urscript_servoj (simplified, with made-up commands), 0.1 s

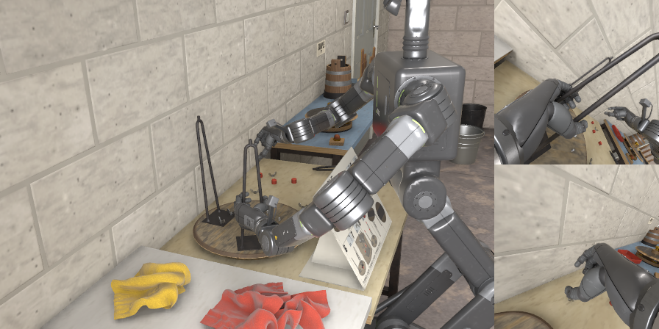R joints 27 50 -55 125 -17 -110 124, 433 -329 201, 57 -19 -80, 24 -89 39, 31, tips 15 13 124, 16 74 126, 6 43 75, -10 40 66, -21 39 60. L joints 62 41 -112 86 57 43 96, 437 32 183, -19 -98 3, -98 19 -3, 36, tips 15 -16 123, 23 -71 124, 4 -64 122, -13 -66 120, -27 -85 108. Torso joints 332. Base. Camera 381 1360 818, 5 -93 -37, -100 -4 -4
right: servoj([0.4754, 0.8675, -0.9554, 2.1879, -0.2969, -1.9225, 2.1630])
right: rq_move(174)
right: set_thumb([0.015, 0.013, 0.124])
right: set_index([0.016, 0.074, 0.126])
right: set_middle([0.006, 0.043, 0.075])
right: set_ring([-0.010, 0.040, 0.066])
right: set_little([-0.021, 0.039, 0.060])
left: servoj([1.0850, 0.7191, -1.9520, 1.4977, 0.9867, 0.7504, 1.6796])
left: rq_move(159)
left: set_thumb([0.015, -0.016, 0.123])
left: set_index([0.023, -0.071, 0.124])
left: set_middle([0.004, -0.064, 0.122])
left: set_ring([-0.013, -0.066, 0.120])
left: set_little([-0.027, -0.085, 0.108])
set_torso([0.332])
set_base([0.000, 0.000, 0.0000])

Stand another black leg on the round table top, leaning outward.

right: servoj([0.3799, 0.8262, -0.8394, 2.0617, -0.2114, -1.8789, 2.3414])
right: rq_move(208)
right: set_thumb([0.015, 0.023, 0.124])
right: set_index([0.016, 0.066, 0.125])
left: servoj([1.0841, 0.7187, -1.9522, 1.4969, 0.9860, 0.7530, 1.6806])
left: rq_move(60)
left: set_thumb([0.015, 0.003, 0.124])
left: set_index([0.022, -0.091, 0.125])
left: set_middle([0.004, -0.087, 0.125])
left: set_ring([-0.013, -0.087, 0.122])
left: set_little([-0.027, -0.099, 0.105])
set_base([0.000, 0.000, 0.0001])
